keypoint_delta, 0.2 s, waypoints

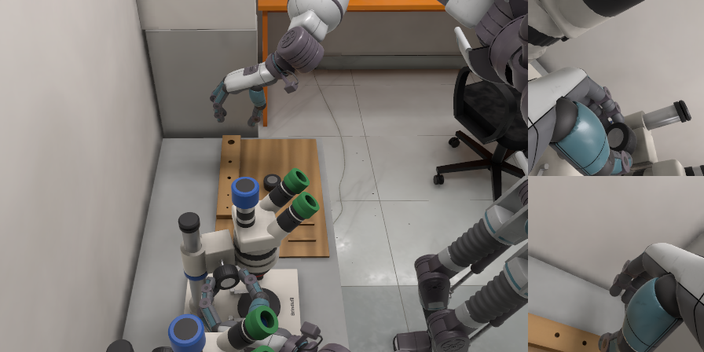R -72 839 1067, -17 98 3, -97 -18 16, 57, tips 21 19 153, 34 97 155, 9 97 155. L -69 833 556, -26 0 96, 94 -23 26, 40, tips 22 -27 153, 34 -87 154, 9 -87 155. Base. Camera 1893, 0 70 71, 100 0 0

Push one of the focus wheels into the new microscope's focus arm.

R500500500495500501504501500t500500500 L498500504487505496515498504t501484497i499509498m500508498 B500500500
